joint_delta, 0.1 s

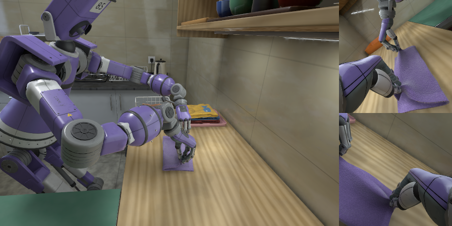R joints 82 46 -68 102 42 -68 56, 555 -158 58, -8 6 -100, 100 3 -8, 0, tips 15 38 125, 22 52 126, 5 51 126, -13 47 121. L joints 93 32 -79 73 107 -50 -54, 570 40 60, 4 -14 -99, -18 97 -15, 0, tips 16 -39 125, 22 -53 126, 5 -52 126, -13 -47 122. Torso joints 428. Base. Camera 451 -824 528, 6 92 -38, 100 -5 4

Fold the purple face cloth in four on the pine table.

R496482490464485516495500t505545474i497474486m500487493r500500500 L494451512402527451426500t505458475i497528486m500513492r500500500 B500500500
